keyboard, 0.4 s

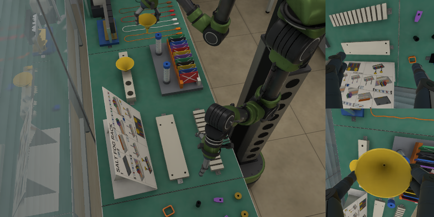R -87 1028 1247, -18 98 -7, 90 19 40, 80, tips 0 -51 145, 12 46 146, -12 47 146. L 144 1036 494, -16 96 23, -1 23 -97, 126, tips 0 75 145, 12 -74 147, -12 -74 147. Base. Camera 1299, 0 83 56, 100 0 0

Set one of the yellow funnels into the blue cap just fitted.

R> d36 f18 w5 l1 x3 thumb 0 -3 0 index 0 1 0 middle 0 1 0
